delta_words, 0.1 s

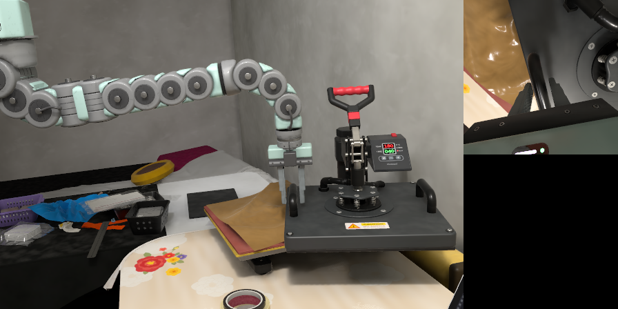R 129 427 1206, 1 100 1, 99 -1 -13, 36. Base. Camera 1382, -2 24 97, 100 8 0

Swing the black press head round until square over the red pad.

R right 0 close 6 B500500500
